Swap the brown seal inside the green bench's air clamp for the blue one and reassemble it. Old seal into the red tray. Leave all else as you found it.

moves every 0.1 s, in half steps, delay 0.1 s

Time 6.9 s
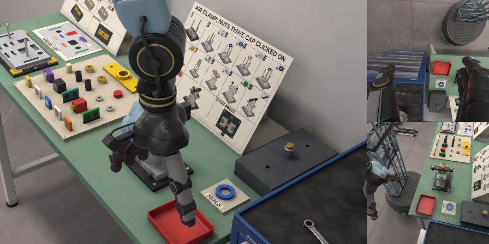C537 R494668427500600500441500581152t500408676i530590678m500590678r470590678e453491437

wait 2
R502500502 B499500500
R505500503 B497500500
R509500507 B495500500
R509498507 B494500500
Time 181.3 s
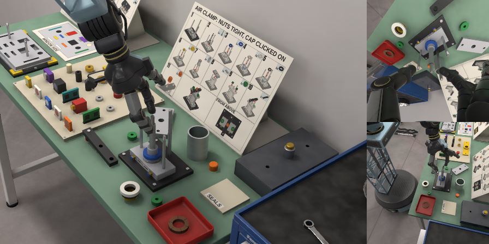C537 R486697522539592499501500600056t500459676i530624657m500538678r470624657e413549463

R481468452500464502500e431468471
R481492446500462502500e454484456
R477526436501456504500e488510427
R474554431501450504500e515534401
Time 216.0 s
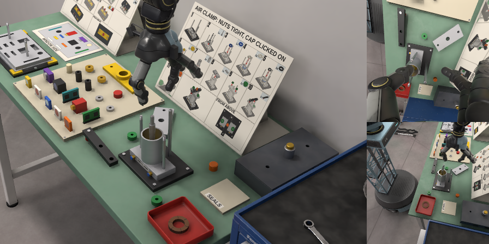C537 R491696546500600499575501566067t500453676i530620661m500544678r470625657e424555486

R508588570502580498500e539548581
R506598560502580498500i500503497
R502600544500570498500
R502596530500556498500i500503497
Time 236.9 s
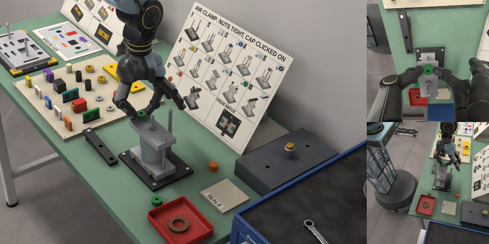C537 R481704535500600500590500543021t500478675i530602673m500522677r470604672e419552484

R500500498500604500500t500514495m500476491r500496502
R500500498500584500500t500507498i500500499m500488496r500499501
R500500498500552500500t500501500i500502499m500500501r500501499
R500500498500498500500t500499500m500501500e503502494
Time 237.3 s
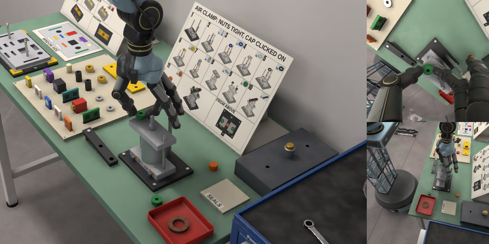C537 R481704535500600500597500474021t500477675i530598675m500522677r470599675e415550493

R500500498500442500500r500502499e512506472
R500500498500406500500t500499499m500500499
R500500500500394500500m500500499
R500500500500394500500
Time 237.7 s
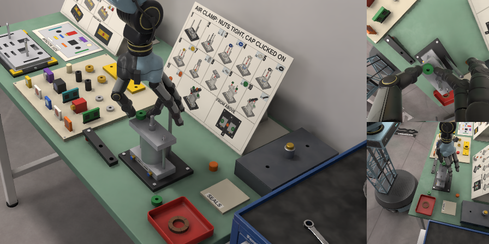C537 R481704535500600500600500502026t500475675i530600674m500524678r470602673e417550489

R500500500500396500500e522512453
R500500500500396500500
R500500500500396500500
R500500500500396500500
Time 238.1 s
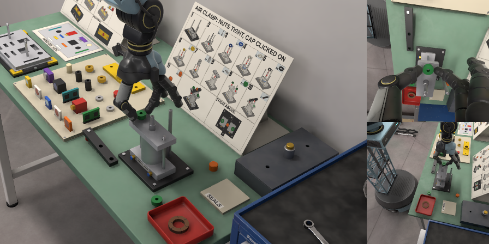C537 R481704535500600500570500571026t500475675i530600674m500525677r470602673e421553480

R500500500500398500500e523520450
R500500500500400500500
R502500500500416500500t500501501i500525483m500499501r500523483
R500502500500446500500t500501500i500524483m500497499r500522484
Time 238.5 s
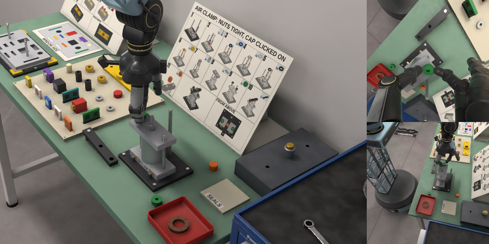C537 R481704535500600500503500600026t500475675i530600674m500525677r470602673e425557471

R498502500500496500500t500508498i500514490m500486496r500513491
R498502500500552500500t500516494i500496503m500475490r500495504
R500500500500588500500t500517494m500473489r500492506
R500498500500602500500t500517494i500492506r500492506e479482539
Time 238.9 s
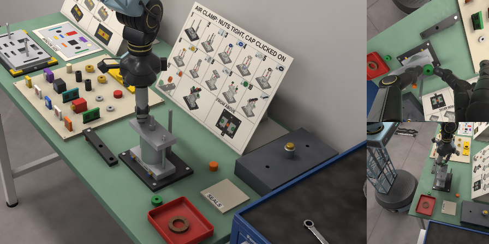C537 R481705535500600500496500600022t500477675i530619662m500522677r470619662e426557470

R500500500500604500500i500492505r500492505
R500500498500604500500i500492505r500492505
R500498500500604500500i500492505r500492505
R500500500500604500500i500492505r500492505
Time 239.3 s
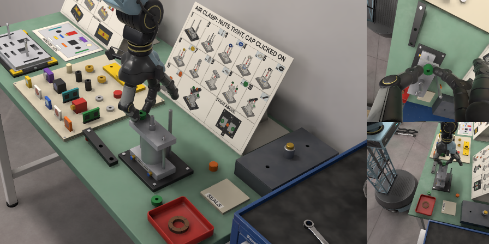C537 R481705535500600500565500576021t500478675i530609669m500522677r470608669e421553480

R500500498500604500500i500492505r500492505
R500500498500604500500i500493504r500493504e483490537
R500500498500604500500
R500500498500586500500
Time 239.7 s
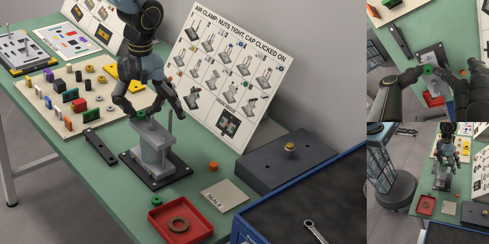C537 R481705535500600500599500511021t500478675i530600675m500522677r470599675e417551489

R500500498500546500500
hold
hold
hold
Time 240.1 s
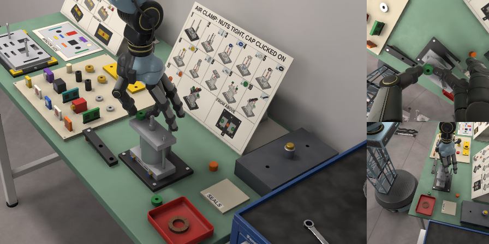C537 R481705535500600501596501471021t500477675i530598676m500522677r470597676e415550493

R500500498498508500500t500509497m500485495
Rt500501500m500498500
R500500498500470498500t500499500m500501500
R500500498500424498500
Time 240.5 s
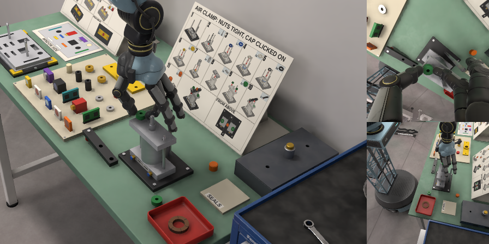C537 R481704535500600500594500467022t500477675i530598676m500522677r470597676e415550494

R500500498500400500500t500499499e520508457
R500500500500396500500
R500500500500396500500
R500500500500396500500t500501500
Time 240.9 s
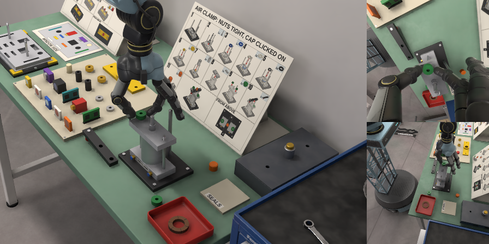C537 R481705535500600500596500529026t500475675i530598676m500524677r470597676e418551486

R500500502500396500500e523518450
R500500500500396500500
R500498498500396500500
R498500500500398502500m500498499
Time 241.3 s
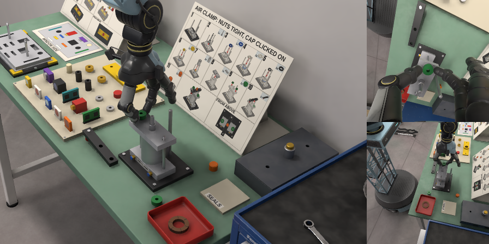C537 R481704535501600500549500587026t500475675i530598676m500524677r470597676e422554477

R500500500500404500500t500499501i500524484m500501501r500525483
R502500500500428500500t500500501i500527482m500499500r500527481
R500500500500462500500t500507498i500518488m500488497r500518488
R498502502500518500500t500515495i500498501m500476491r500499501e501500504
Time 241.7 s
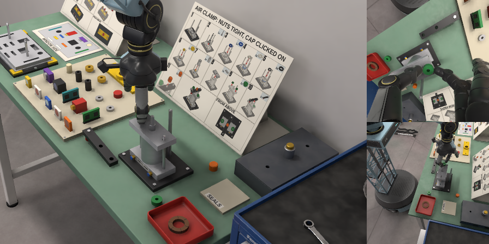C537 R481704535500600500485500599027t500475675i530615665m500525678r470615665e426557469

R498502500500570500500t500517493m500473489r500492506
R500500500500596500500i500492506r500492506
R500500500500604500500t500517493i500492505m500474489r500492505
R500500500500604500500t500517494i500492505r500492505
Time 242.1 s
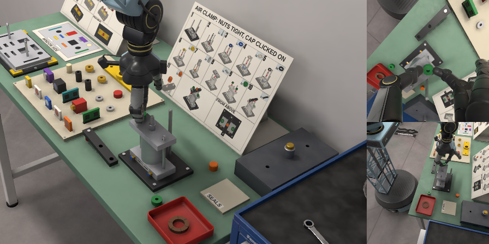C537 R481705535500600500521500598021t500477675i530613666m500522677r470614666e424556473

R500500500500604500500i500492505r500492505e479484541
R500500500500604500500i500492505r500492505
R500500498500604500500i500492505r500492505
R500500500500604500500i500493503r500492504
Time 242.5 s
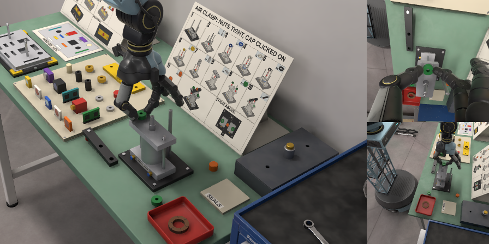C537 R481705535500600500583500556021t500478675i530604672m500522677r470604671e420552483

R500500498500604500500
R500500498500602500500t500514495m500477491e485492536
R500500498500578500500t500506498i500502500m500490497r500501500
R500500498500544500500t500500499i500503499m500500501r500504499
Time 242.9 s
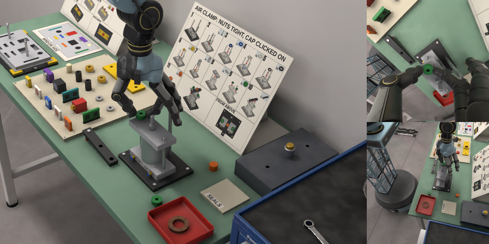C537 R481705535500600500599500485021t500477675i530597675m500522677r470597675e416550491

R500500498500486500500t500499500m500501500r500503499
R500500498498432500500
R500500498500402500500m500500499
R500500500500394500500
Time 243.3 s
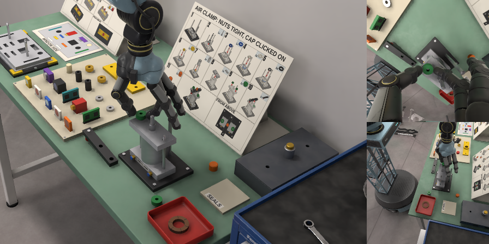C537 R481704535500600500599500487025t500475675i530600674m500524677r470600674e416550491

R500500500500394500500e522512453
R500500502500396500500
R500500500500396500500
R498500500500396500500
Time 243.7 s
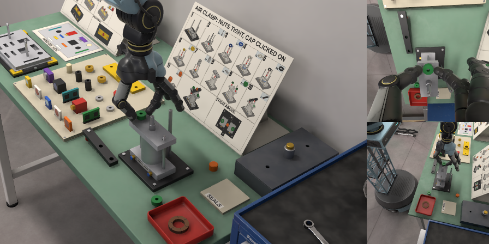C537 R481704535500600500580500560026t500475675i530600674m500524677r470600674e420552482

R500500500500396500500e521520449
R500500500500398500500m500498499
R502500498500402500500t500498501i500513493m500501501r500514491
R500500500500422500500t500503499i500524484m500495499r500524483
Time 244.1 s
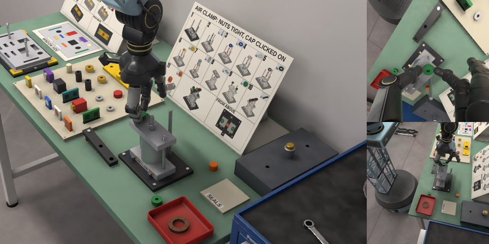C537 R481704535500600500517500598026t500475675i530600674m500524677r470600674e424556473

R500502500500454502500t500510497i500515490m500485495r500516489
R500502500500508502500t500517494i500504497m500474490r500499500
R500502500500560500500t500517493i500495504m500474489
R498500500500592500500t500517494i500495504m500473489r500492505e481480539
